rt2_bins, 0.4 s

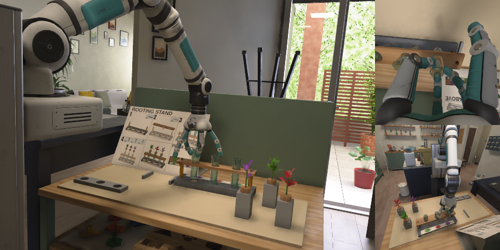R 658 -90 1002, -1 -1 -100, 64 77 -2, 24, tips 0 -20 146, 90 -29 145, 12 16 146, -12 17 146, -89 -29 145. Base. Camera -370 -660 1282, 85 51 -15, 52 -85 6

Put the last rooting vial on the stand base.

0 128 128 120 128 128 128 240 128 128 128 128 128 128 128 128 128 128 128 128 128 128 128 128 128 128
